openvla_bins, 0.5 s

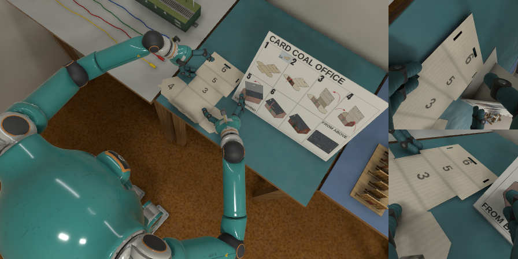R 111 -93 1077, -6 -70 71, 94 -28 -20, 126, tips 0 -76 145, 12 74 147, -12 74 147. L 29 -249 1107, 71 18 68, 69 -38 -61, 82, tips 0 49 146, 12 -47 146, -12 -53 146. Base. Camera 1040, 1 -29 -96

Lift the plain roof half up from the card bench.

128 128 128 128 128 128 255 128 129 128 128 128 128 128 128 128 131 128 120 98 144 182 134 128 128 128 128 128 128 128 132 128 128 128 128
